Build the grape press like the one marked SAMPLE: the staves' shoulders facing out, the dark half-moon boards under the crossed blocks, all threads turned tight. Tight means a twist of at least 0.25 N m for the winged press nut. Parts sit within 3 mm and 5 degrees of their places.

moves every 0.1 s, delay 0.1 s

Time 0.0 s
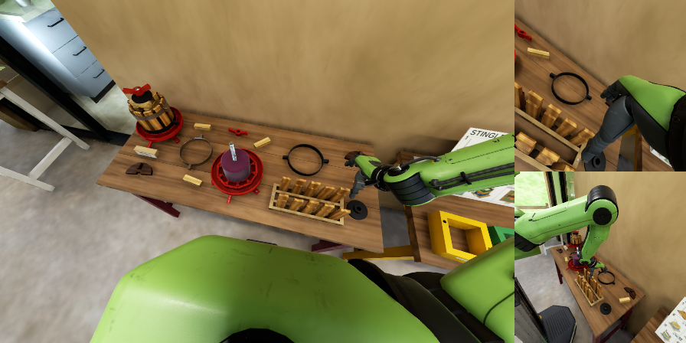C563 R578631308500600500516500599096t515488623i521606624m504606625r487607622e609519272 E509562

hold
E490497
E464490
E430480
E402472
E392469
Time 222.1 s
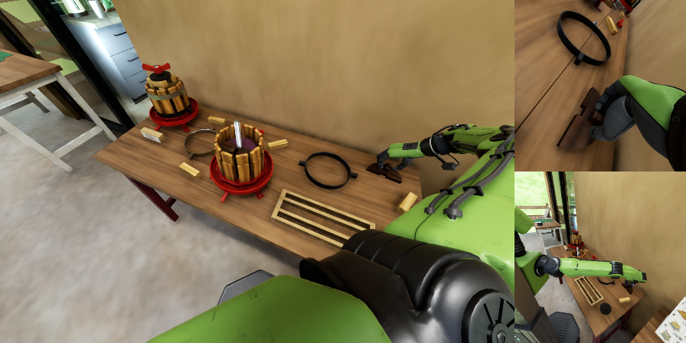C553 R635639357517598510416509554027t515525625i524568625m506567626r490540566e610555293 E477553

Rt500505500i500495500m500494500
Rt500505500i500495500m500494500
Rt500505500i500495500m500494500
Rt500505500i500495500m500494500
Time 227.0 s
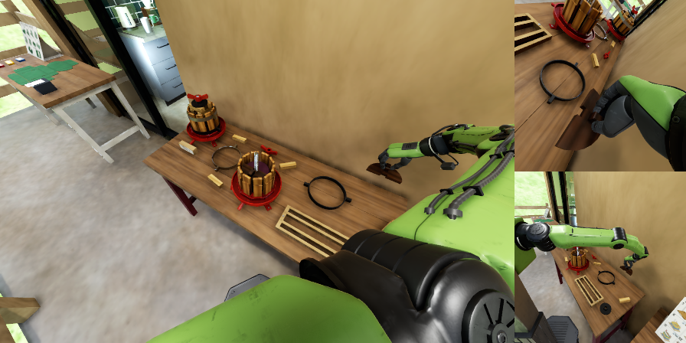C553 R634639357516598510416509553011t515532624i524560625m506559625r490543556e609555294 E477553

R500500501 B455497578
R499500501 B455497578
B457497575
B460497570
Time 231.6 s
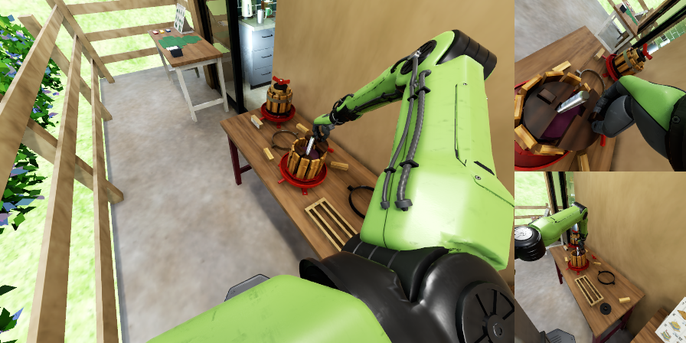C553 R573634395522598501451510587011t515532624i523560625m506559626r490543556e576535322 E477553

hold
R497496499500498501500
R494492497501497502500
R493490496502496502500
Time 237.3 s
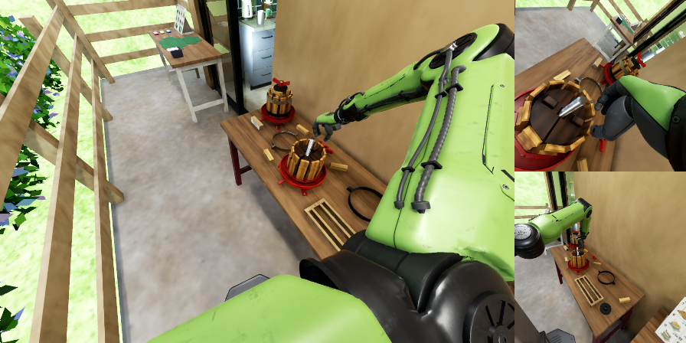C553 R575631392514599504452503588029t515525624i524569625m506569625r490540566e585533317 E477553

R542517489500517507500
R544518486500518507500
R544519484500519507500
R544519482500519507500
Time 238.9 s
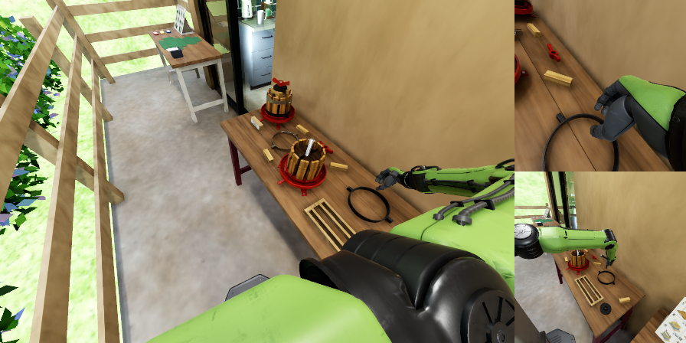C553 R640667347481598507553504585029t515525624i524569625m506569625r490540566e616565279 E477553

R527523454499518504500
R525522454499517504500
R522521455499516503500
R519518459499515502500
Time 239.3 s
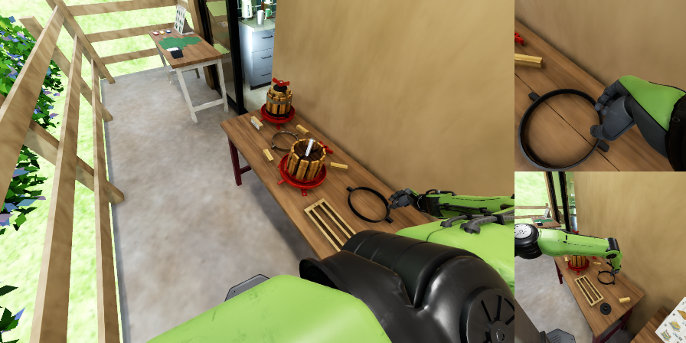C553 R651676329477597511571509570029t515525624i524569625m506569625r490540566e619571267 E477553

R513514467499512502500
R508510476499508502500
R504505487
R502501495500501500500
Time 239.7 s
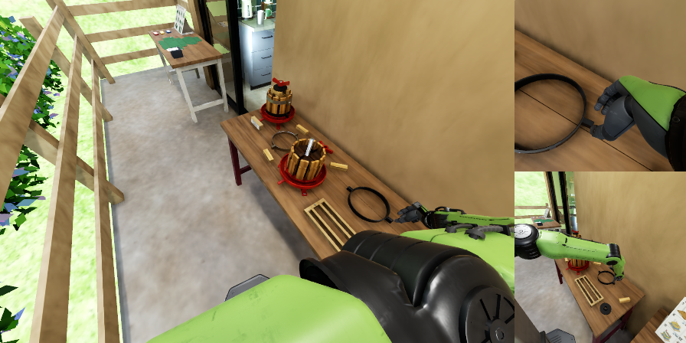C553 R655680318476596513579512560029t515525624i524569625m506569625r490540566e619574262 E477553

R500500500
hold
hold
Rt500496501i499505502m500496498
Rt500485502i497518503m499484487
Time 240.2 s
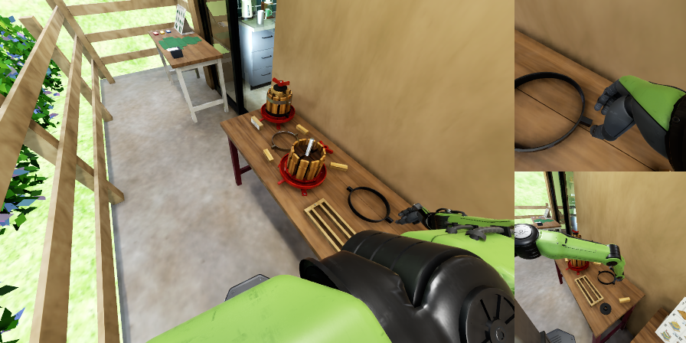C553 R655681318476596513579511560030t515524625i524570626m506569625r490540566e619575261 E477553

Rt500473501i495526501m499474467
Rt501471498i495528497m500481461
Rt500476497i494520496m501491468
Rm501499480
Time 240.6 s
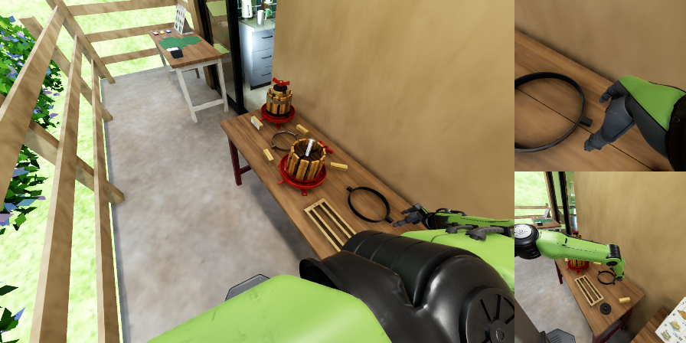C553 R655681318476596513579511560063t515494625i518601625m506544584r490540566e619575261 E477553

hold
hold
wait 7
Rt501502501i500498501
R497502503501500499500t500514501i499486501
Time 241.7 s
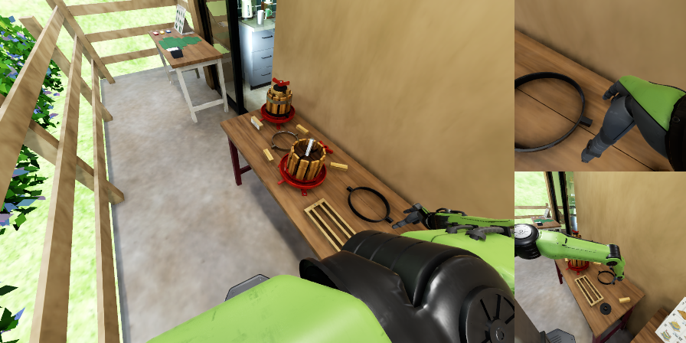C553 R655681318476596513579511560071t515488623i515605624m506544575r490540566e619575261 E477553

R494505506503500499500t500516501i499484501
R494507507504500499500t500513500i500488500
R495507506504500499500i500489500
R495507505503500498500t500501499i500487500
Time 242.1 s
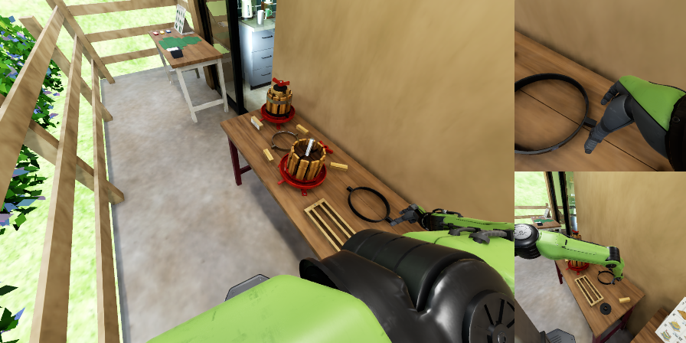C553 R653683320478596517579508560047t515504627i515589625m506544575r490540566e618579259 E477553

R496508504503501498500t500502498i500487500
R497508503503500499500t500510500i500488500
R498508501503500499500t500511500i500495500
R499508500t500511500i500495500
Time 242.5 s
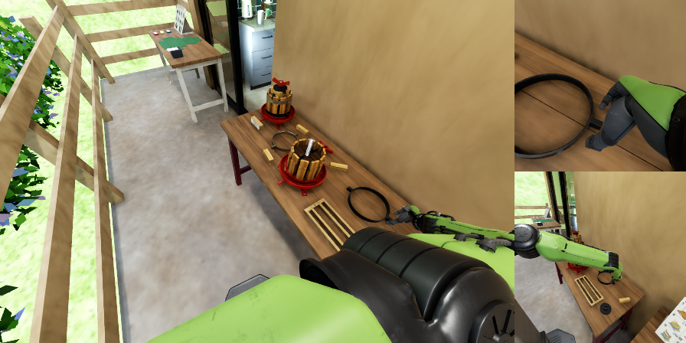C553 R652686322480596520580504560034t515509625i515574625m506543575r490540566e617584257 E477553

R500509500502500499500t500510500i500496500
R500510500502500499500t500510500
R499510500502500499500t501505499i501492499m500500499r500500499
R499509500t500502500i500499500r500499500
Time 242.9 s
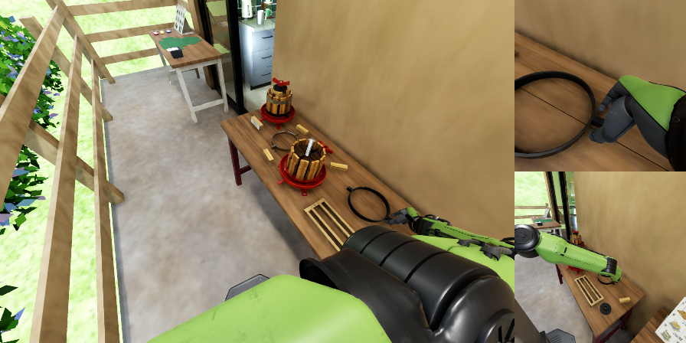C553 R652690322481595523580502560020t515522625i515570625m506543575r490540566e614590255 E477553

R500508500502500499500t500505499i500495499r500500499
R500506500t501514497i501489497m500500497r500500498
Rt500501500i500502500m500500501r500500501
R499500500500500500500r500500501
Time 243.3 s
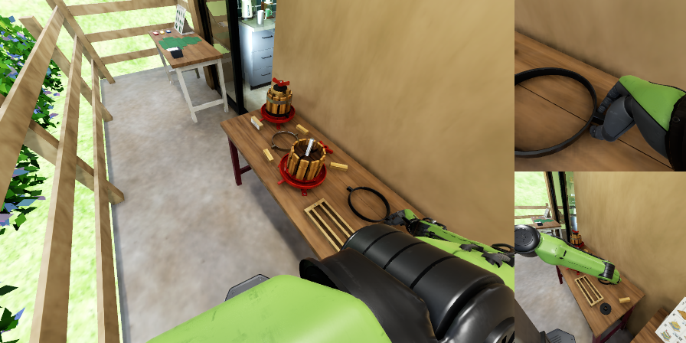C553 R652693322481595525580500560007t516530623i516561624m506543572r490540565e612594255 E477553

Rt499498502i499506502
Rt499503501i499503501
Rt500505500
Rt500506500
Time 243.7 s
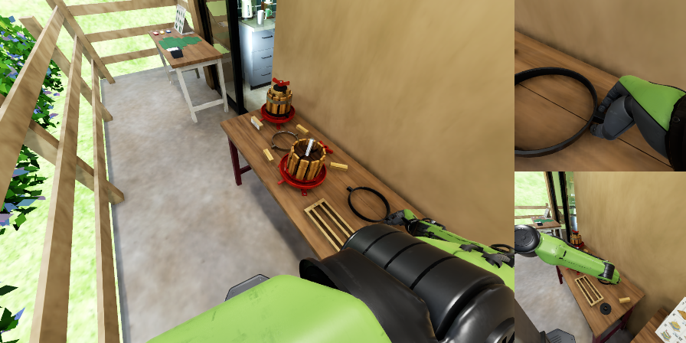C553 R652693322481595525580500560012t515529625i515568626m506543574r490540566e612594255 E477553

Rt500506500
hold
Rt500505500
Rt500505500
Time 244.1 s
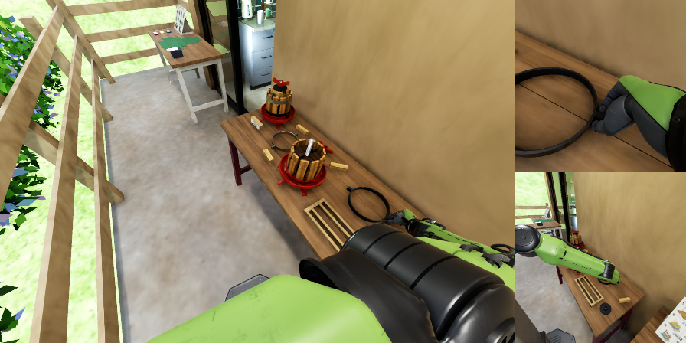C553 R652693322481595525580500560006t515535625i515569626m506543575r490540566e612594255 E477553

Rt500505500
Rt500502499i500496499
Rt501510496i501488497m500500498r500500498
Rt502519491i503479493m500500497r500500497
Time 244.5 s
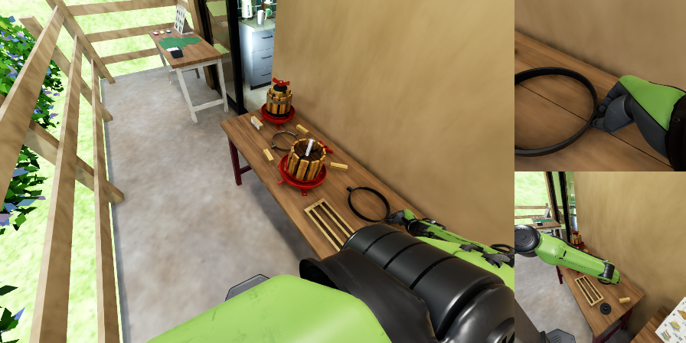C553 R652693322481595525580500560002t515538625i515567625m506543574r490540566e612594255 E477553

Rt503525488i504475490m500500497r500500497
Rm500500497r500500497
Rm500500497r500500497
Rm500500497
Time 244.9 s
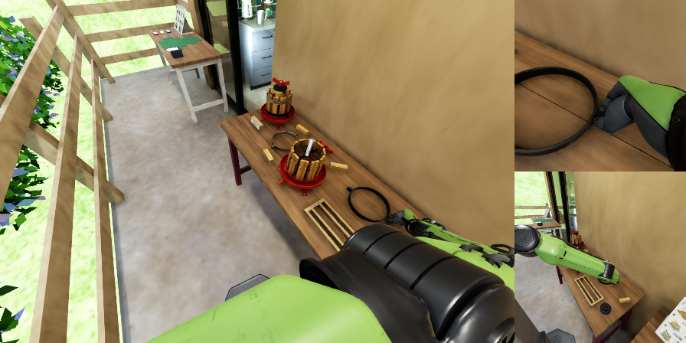C553 R652693322481595525580500560000t515542623i515562624m506543570r490540562e612594255 E477553

Rm500500497r500500497
Rm500500497
hold
Rm500500497r500501498
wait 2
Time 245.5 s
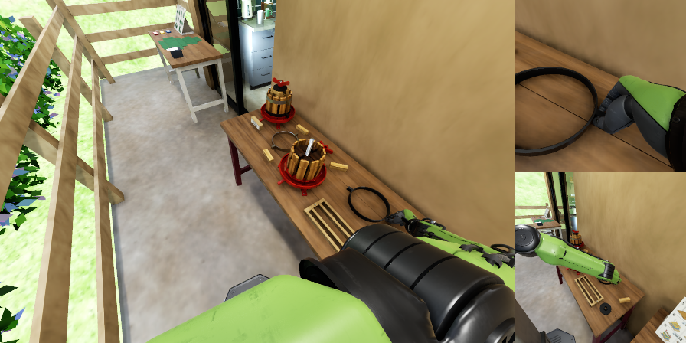C553 R652693322481595525580500560000t515542623i515563624m507544565r490541557e612594255 E477553

Rm500501498r500501499
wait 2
Rt501512495i502488496
Rt500499500i500499500m500499501
Rt500498500i500501500r500499500
R500499499t500498500i500503500
Rt500497500i500504500
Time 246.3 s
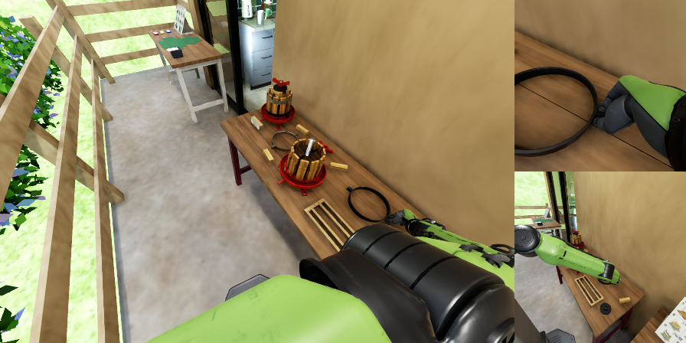C553 R652693322481595525580500560000t515539623i515564624m507544564r490542557e612594255 E477553

Rt500489500i500507500m500500503r500500503
Rt500487501i500506501m500500506r500499505
Ri500503501m500500506r500500507
Rt500494501i500498501m500500506r500499506
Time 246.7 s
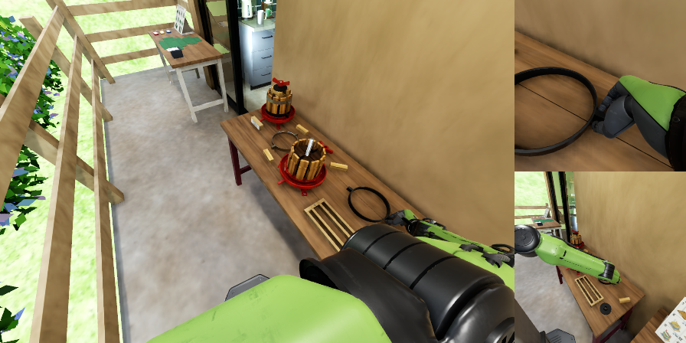C553 R652692322481595524580500560013t515529624i515571625m507543568r490540560e612594255 E477553

Ri500498500m500500505r500500504
Rm500500502
Rm499500502r500500501
hold
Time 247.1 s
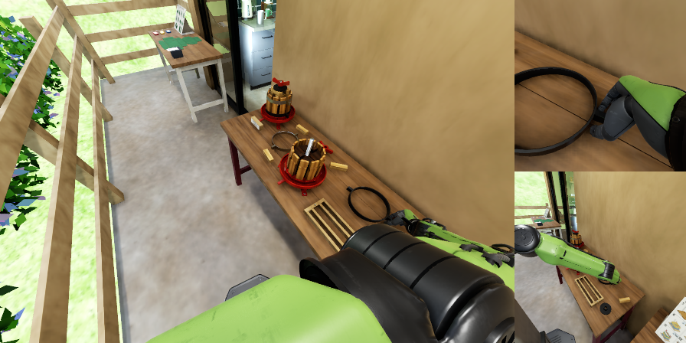C553 R652692322481595524580500560017t515525625i515569625m506543574r490540566e612594255 E477553

hold
R500492500499500500500
R500485501498500501500
R500480501497500502500
R501481500496500502500
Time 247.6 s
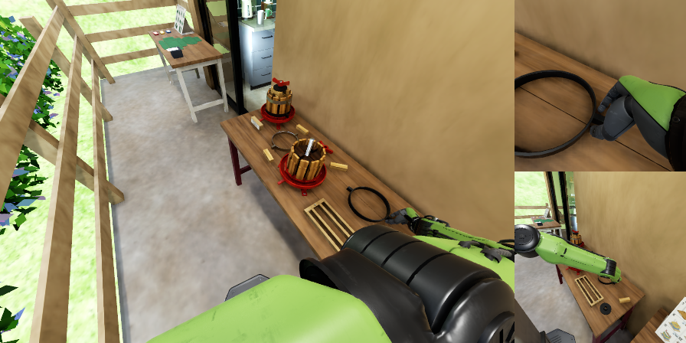C553 R652688322480595522580503560017t515525625i515570625m506543574r490540566e616587256 E477553

R504483497496499502500
R509485494496498502500
R511487492496497503500
R511489492497497503500
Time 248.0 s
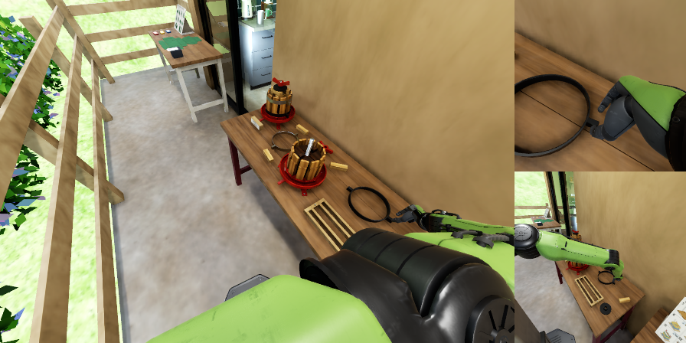C553 R655682320477596516578509562017t515525625i515570625m506543574r490540566e618578260 E477553

R507494495
R503498498
hold
hold
R494505504502500498500
